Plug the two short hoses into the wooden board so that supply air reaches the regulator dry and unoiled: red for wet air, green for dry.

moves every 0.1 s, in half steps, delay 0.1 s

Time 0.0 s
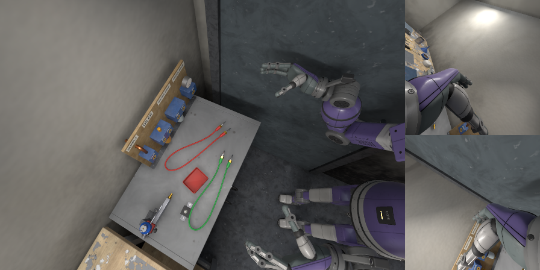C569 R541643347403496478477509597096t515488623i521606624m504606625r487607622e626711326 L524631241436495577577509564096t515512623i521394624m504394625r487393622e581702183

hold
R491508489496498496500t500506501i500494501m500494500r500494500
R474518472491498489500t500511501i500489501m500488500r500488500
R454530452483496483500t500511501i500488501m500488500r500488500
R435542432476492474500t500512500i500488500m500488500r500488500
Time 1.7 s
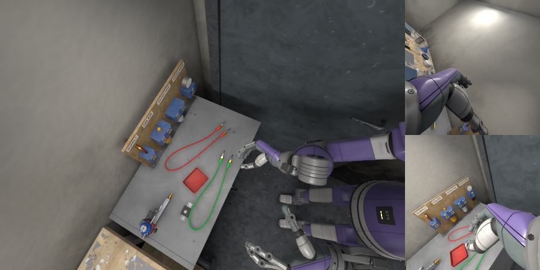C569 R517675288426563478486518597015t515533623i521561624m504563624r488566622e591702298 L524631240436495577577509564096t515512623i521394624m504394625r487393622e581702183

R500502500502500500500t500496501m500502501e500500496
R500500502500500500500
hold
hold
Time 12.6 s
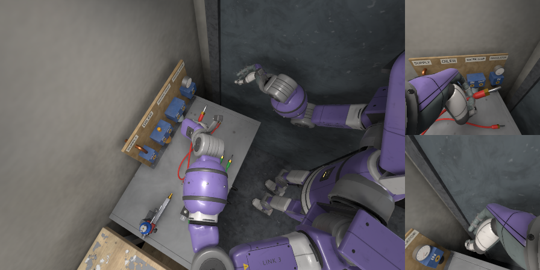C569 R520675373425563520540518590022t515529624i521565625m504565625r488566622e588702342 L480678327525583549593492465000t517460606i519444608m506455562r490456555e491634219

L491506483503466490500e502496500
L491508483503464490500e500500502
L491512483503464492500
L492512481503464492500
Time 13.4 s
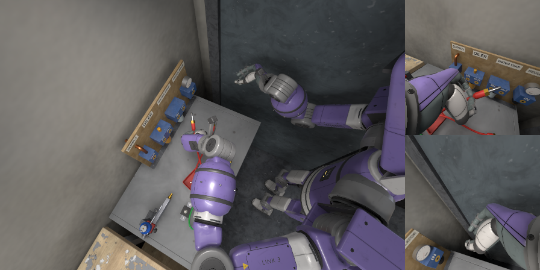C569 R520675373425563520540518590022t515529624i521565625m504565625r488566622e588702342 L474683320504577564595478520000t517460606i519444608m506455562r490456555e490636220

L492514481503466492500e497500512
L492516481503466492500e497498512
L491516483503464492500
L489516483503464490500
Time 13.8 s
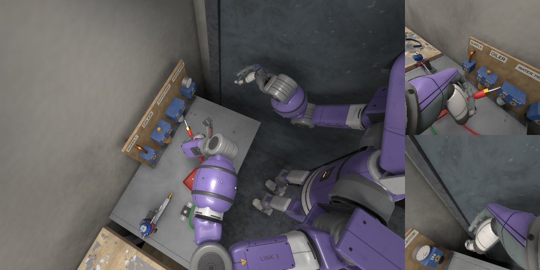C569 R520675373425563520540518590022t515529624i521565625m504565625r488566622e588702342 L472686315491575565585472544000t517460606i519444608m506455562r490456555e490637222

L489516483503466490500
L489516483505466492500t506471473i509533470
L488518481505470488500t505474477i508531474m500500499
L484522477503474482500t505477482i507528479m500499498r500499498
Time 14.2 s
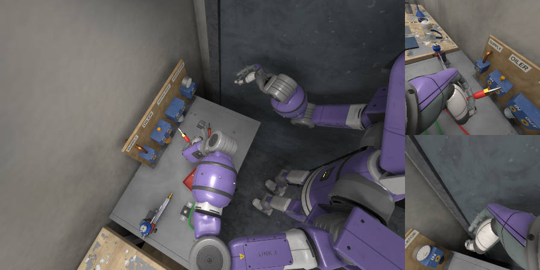C569 R520675373425563520540518590022t515529624i521565625m504565625r488566622e588702342 L469690312479574564569464563000t517460606i519444608m506455562r490456555e489639224

L474528470506484474500t504481485i506525483
L469534465509492469500t503484489i505522487e508508456
L467536463511496465500t503484488i505521486m500501500r500500501
L467538463511496465500t503480485i505522483m500501501
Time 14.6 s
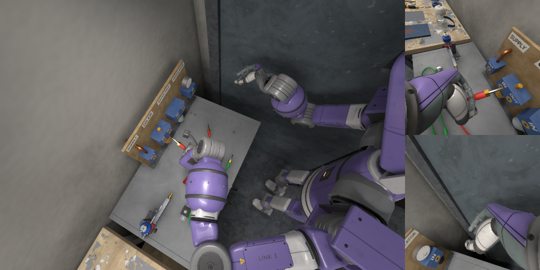C569 R520675373425563520540518590022t515529624i521565625m504565625r488566622e588702342 L464696305488574566552449568000t517462607i519446609m506454561r490456554e491642217

L467540465509496465500t504478484i506523482
L465538467509496465500t503482488i505519486
L467538467511496465500m500500501
L469538467511496467500
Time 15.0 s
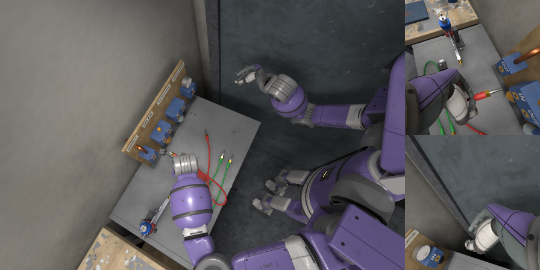C569 R520675373425563520540518590022t515529624i521565625m504565625r488566622e588702342 L457704299503571570536433565000t517463607i519447609m506455561r490456555e492645213

L474530472508498475500r500501501
L481520482505498482500
L491512491503498490500
hold
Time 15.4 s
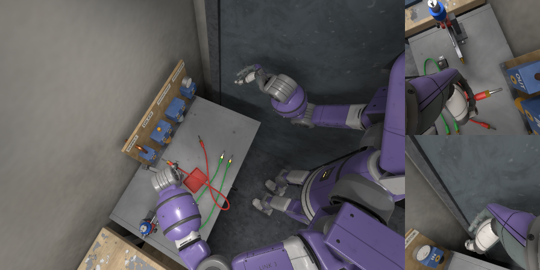C569 R520675373425563520540518590022t515529624i521565625m504565625r488566622e588702342 L452710293516564575519423561000t517463607i519447609m506455562r490457556e492648212

hold
hold
hold
L486502503
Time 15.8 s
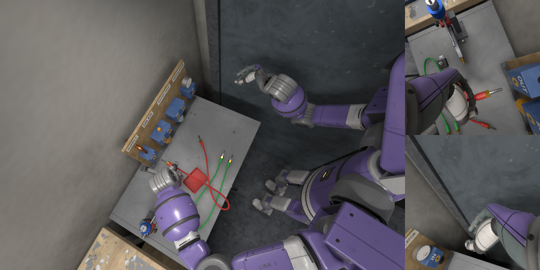C569 R520675373425563520540518590022t515529624i521565625m504565625r488566622e588702342 L452711293516564575519423561000t517463607i519447609m506455562r490457556e492648212

L473502506
L473502510
L477502512
L477500510
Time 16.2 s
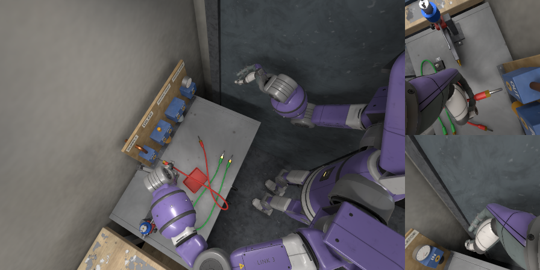C569 R520675373425563520540518590022t515529624i521565625m504565625r488566622e588702342 L446711295516564575519423561000t517463607i519447609m506455562r490457556e491649217

L481500510500500498500
L481498510
L481498510
L481498510e496494526
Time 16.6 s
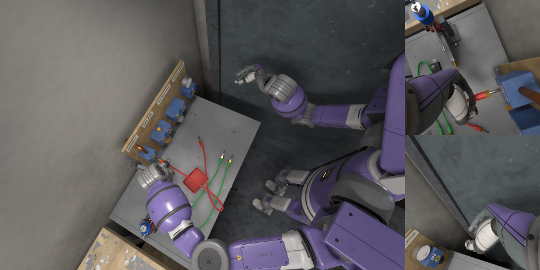C569 R520675373425563520540518590022t515529624i521565625m504565625r488566622e588702342 L442711297517564575518423561000t517463607i519447609m506455562r490457556e490650222

L481500510498498500500
L477496512t503479485i505522483
L475500512t504476482i506524480
L471498514t505473479i507526476
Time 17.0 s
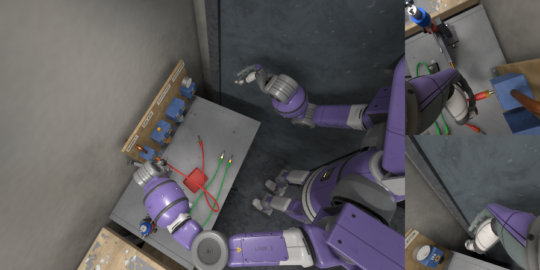C569 R520675373425563520540518590022t515529624i521565625m504565625r488566622e588702341 L440711298518565574517424562000t517463607i519447609m506455562r490457556e490649227

L466496517t506471475i508528472
L468498517502498500500t506468472i508530469
L481500510500500500500t507468470i509531467
L484500505t507469471i509532468
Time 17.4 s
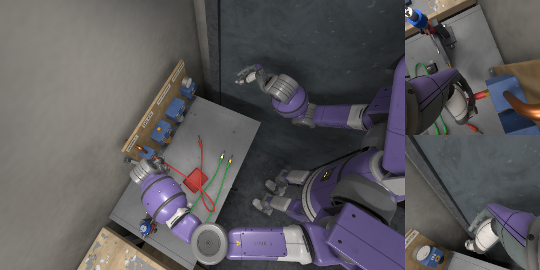C569 R520675373425563520540518590022t515529624i521565625m504565625r488566622e588702341 L438711300518564575516423562000t517460607i519445609m506455562r490457556e489650231

hold
Li509534469
hold
L490502499
L497502494
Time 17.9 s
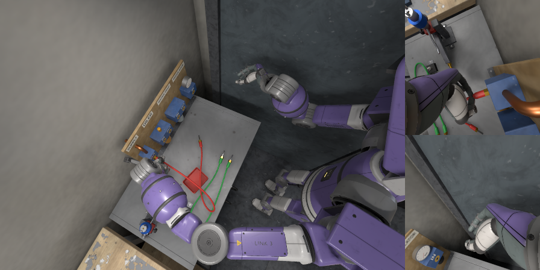C569 R520675373425563520540518590022t515529624i521565625m504565625r488566622e588702341 L438710300517564575517423562000t517459606i518443608m506455562r490457556e489649230

L499502494
hold
hold
L496502496t506471473i508532471
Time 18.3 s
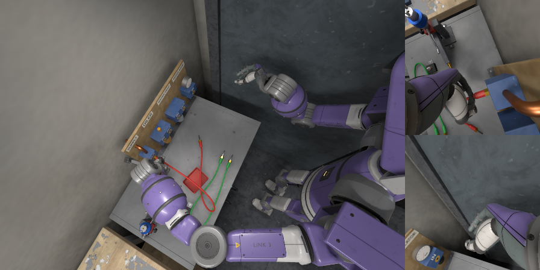C569 R520675373425563520540518590022t515529624i521565625m504565625r488566622e588702342 L438710300517564575517423562000t517459606i518443608m506455562r490457556e489649229

L494500496t504479482i506526480m500501503r500501502
Lt502496495i502508494m500501506r500501505
Lt501510501i499493499m500501509r500503507
Lt500512500i498490499m500501508r500502508
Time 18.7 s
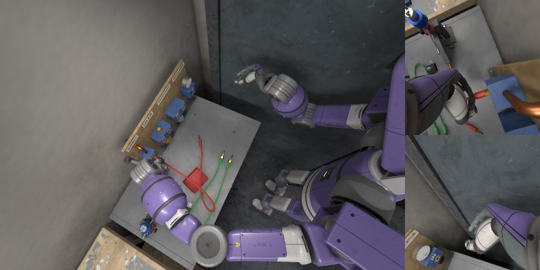C569 R520675373425563520540518590022t515529624i521565625m504565625r488566622e588702341 L438711300517564575517423562000t517461606i519444608m506456567r490458559e489649229

Lt500513501i498489500
L500502498t500506500i499495500m500500502
Lt500501500i500499500m500500502
L500502498t500498500i500501500
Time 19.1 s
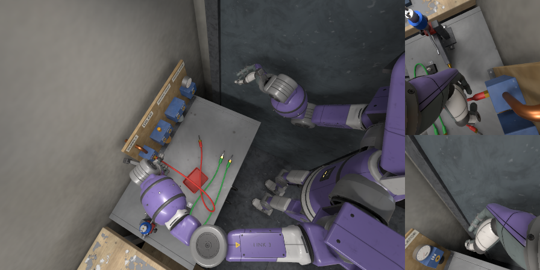C569 R520675373425563520540518590022t515529624i521565625m504565625r488566622e588702341 L437710300517564575517423562013t517473606i517433607m506457573r490460566e489649229

L500502498
hold
hold
hold
